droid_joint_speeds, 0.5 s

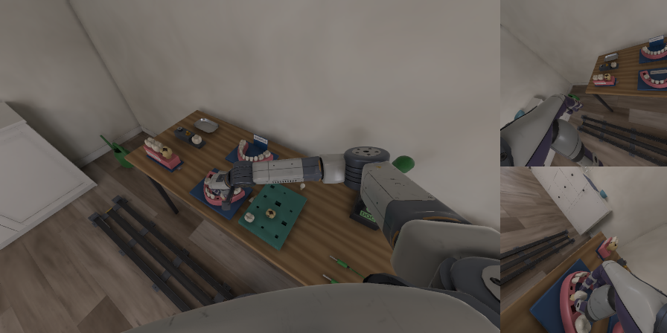R joints 64 26 -95 98 40 -45 27, 517 23 130, 13 -6 -99, 53 85 1, 5, tips 15 32 124, 16 60 125, 7 45 63, -10 43 56, -22 41 51. L joints -26 76 69 123 87 -98 20, 372 457 498, 0 0 -100, -100 0 0, 96, tips 15 12 123, 21 -106 124, 4 -106 125, -13 -107 122, -28 -104 102. Torso joints 797. Base. Head -11 50. Camera 126 -15 744, 64 -12 -76, -19 -98 0

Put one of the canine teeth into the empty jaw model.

[0.10, -0.58, 0.00, -1.21, 1.55, 0.30, -1.97, 1.00, 0.000, 0.000, 0.000, 0.000, 0.000, 0.000, 0.000, 0.000, 0.000, 0.000, 0.000, 0.000, 0.000, 0.000, 0.000, 0.00, 0.00, 0.00, 0.00, 0.00, 0.00, 0.00, 0.00, 0.000, 0.000, 0.000, 0.000, 0.000, 0.000, 0.000, 0.000, 0.000, 0.000, 0.000, 0.000, 0.000, 0.000, 0.000, 0.000, 0.000, 0.000, 0.000, 0.00, 0.00]
